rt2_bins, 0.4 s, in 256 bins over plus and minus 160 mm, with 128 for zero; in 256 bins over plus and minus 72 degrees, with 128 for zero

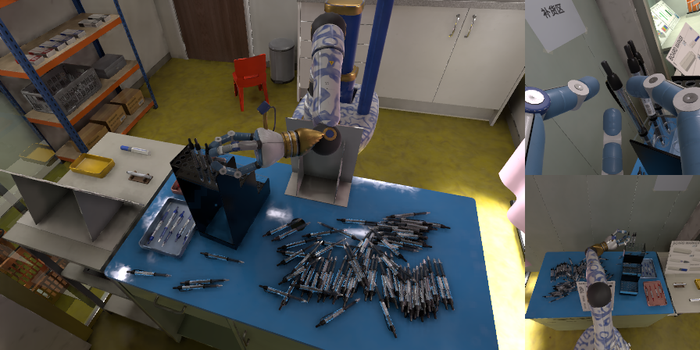R 687 -70 404, 58 -81 7, -43 -39 -81, 28, tips 0 -22 147, 19 11 147, -19 11 146. Base. Camera 1076 251 858, -60 -33 -73, -41 91 -7

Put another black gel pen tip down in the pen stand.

0 113 147 143 128 128 128 206 128 128 128 128 128 128 128 128 128 128 128 128
